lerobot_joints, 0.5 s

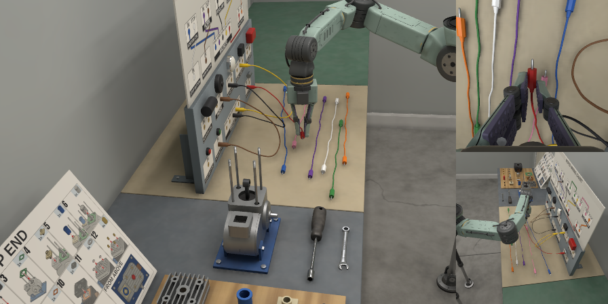R joints 36 105 -88 109 105 -86 -27, 666 162 69, 0 2 -100, 99 16 0, 11. Torso joints 610. Base. Camera 513 1501 812, 24 -82 -52, -97 -23 -8
{"j1.pos": 36.3, "j2.pos": 104.7, "j3.pos": -87.6, "j4.pos": 109.1, "j5.pos": 105.2, "j6.pos": -86.2, "j7.pos": -26.5, "grip.pos": 10, "t1.pos": 610.1, "forward.pos": 0.0, "left.pos": 0.0, "turn_left.pos": 0.0}

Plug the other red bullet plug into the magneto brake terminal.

{"j1.pos": 47.7, "j2.pos": 107.4, "j3.pos": -74.9, "j4.pos": 110.2, "j5.pos": 113.2, "j6.pos": -88.7, "j7.pos": -10.2, "grip.pos": 0, "t1.pos": 609.8, "forward.pos": 0.1, "left.pos": 0.0, "turn_left.pos": 0.0}
